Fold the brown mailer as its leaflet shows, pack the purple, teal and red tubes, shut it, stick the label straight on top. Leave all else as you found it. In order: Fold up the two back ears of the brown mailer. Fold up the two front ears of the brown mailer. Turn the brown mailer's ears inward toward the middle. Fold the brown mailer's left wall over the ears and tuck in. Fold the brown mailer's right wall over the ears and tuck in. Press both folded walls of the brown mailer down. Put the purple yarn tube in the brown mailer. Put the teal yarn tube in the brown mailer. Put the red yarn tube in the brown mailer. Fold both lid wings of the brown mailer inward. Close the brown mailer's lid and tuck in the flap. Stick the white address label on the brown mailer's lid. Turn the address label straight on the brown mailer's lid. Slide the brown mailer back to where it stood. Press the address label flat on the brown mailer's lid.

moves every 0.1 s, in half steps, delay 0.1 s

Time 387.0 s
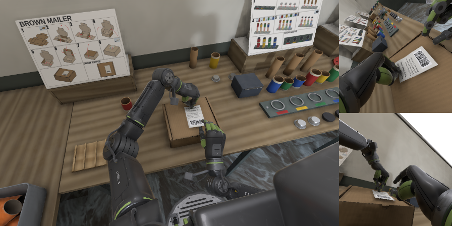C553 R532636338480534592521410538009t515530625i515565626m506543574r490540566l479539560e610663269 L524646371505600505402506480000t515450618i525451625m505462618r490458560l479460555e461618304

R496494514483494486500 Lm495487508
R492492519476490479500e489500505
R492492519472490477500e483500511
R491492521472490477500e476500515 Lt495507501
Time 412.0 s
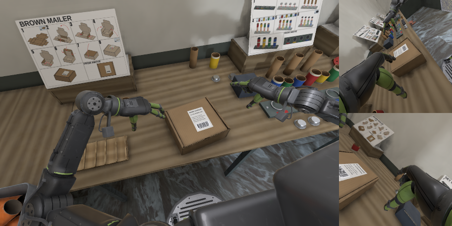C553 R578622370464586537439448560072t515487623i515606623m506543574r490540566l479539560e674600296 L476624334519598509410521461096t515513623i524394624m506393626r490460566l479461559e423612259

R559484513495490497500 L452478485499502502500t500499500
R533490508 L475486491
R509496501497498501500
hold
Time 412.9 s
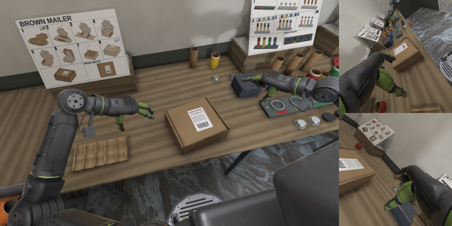C553 R586620371464587533435451558072t515487623i515606623m506543574r490540566l479539560e677592292 L470621332519598508410520462096t515512623i524394624m506394626r490460566l479461559e422610256

L502498497
hold
hold
hold
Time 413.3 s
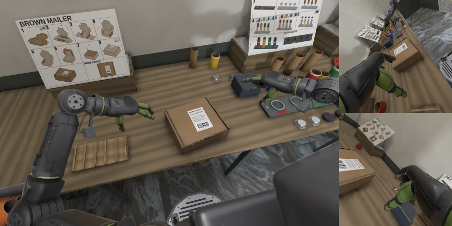C553 R586620371464587533435451558072t515487623i515606623m506543574r490540566l479539560e677591292 L470621332519598508410520462096t515512623i524394624m506394626r490460566l479461559e422610256

R499498497
L499498497
hold
hold
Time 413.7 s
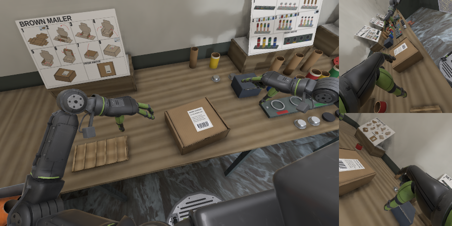C553 R586620371464587533435451558072t515487623i515606623m506543574r490540566l479539560e677591292 L470621332519598508410520462096t515512623i524394624m506394626r490460566l479461559e422610256

hold
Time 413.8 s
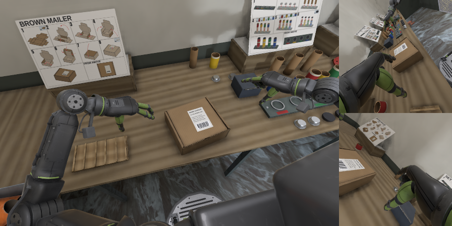C553 R586620371464587533435451558072t515487623i515606623m506543574r490540566l479539560e677591292 L470621332519598508410520462096t515512623i524394624m506394626r490460566l479461559e422610256

hold
hold
hold
hold
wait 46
done
